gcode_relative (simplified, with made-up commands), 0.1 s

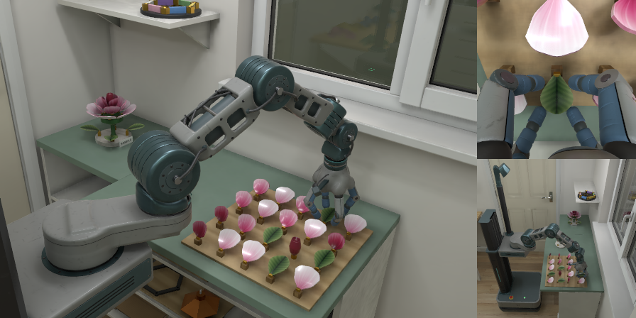R 672 -257 47, 13 0 -99, 70 71 9, 54, tips 0 -36 157, 36 0 157, 0 36 157, -36 0 157. Base. Camera -369 -664 771, 73 51 -47, 59 -81 4

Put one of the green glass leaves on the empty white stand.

G91 G1 X0.0 Y0.0 Z0.0 A0.0 B0.0 C0.0 S54.2
